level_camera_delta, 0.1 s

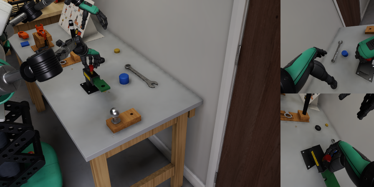R -293 794 1275, 0 100 1, 37 0 93, 18, tips 14 33 123, 21 64 124, 3 67 124, -12 64 122, -28 66 109. L -270 644 1429, 0 100 0, -100 0 4, 96, tips 15 12 123, 21 -106 124, 4 -106 125, -13 -107 122, -28 -104 102. Base. Camera 946, -3 61 79, 100 4 0

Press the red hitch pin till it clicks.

R500517499499500501485t507541476i499477491m501488496r500500499l500500500 L501500501500500500500 B500500500
